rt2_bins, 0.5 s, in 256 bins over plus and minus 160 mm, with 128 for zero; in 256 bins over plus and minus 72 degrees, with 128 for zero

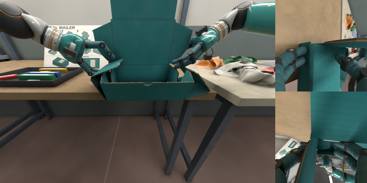R 573 -145 901, 2 81 -58, -99 -8 -15, 50, tips 0 -34 145, 12 33 147, -12 33 147. L 560 119 887, 39 -76 -51, -1 -56 83, 56, tips 0 36 145, 12 -35 147, -12 -39 146. Base. Head 0 28. Camera 190 0 963, 88 0 -47, 0 -100 0

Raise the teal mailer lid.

0 128 128 128 128 128 128 153 128 128 128 128 128 128 128 128 128 128 127 128 128 128 128 178 128 124 127 128 130 127 128 133 128 128 128 128 128 128
